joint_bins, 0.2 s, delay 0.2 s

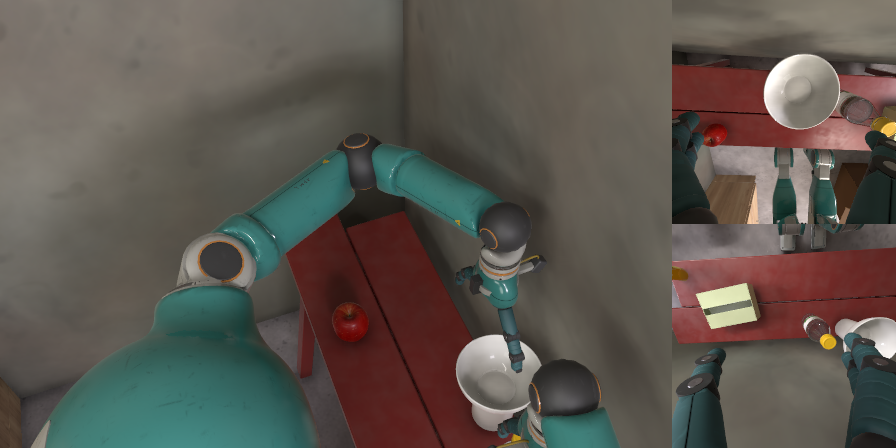R joints 121 71 -63 122 105 -97 -10, 439 -148 836, 0 0 -100, 0 100 0, 126, tips 0 -75 146, 12 74 147, -12 74 147. L joints 107 59 -56 106 -89 102 -19, 510 128 775, -2 -1 -100, 0 -100 1, 126, tips 0 93 133, 12 -92 135, -12 -92 135. Torso joints 267. Camera 142 -443 1800, 15 64 -75, 95 -31 -8

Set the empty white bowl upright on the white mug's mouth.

done
